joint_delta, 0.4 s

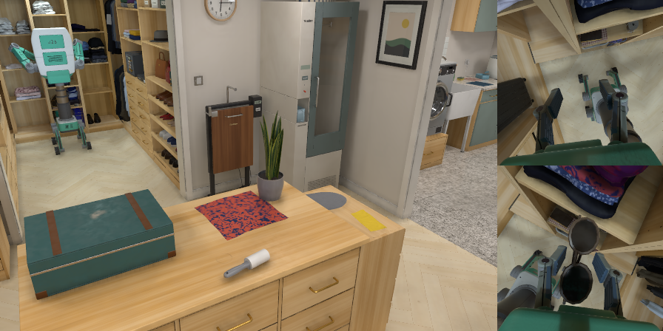R joints 135 10 33 143 -142 -43 135, 385 -135 426, 51 16 -85, 29 -96 -1, 46. L joints 133 24 53 132 -82 -55 96, 375 137 487, 21 0 -98, 0 -100 0, 62. Torso joints 241. Base. Camera -5527 365 1465, 79 -46 -40, -50 -87 0

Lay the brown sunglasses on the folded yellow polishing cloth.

R650515473507561661393497 L500500500499500500499500 B500500500
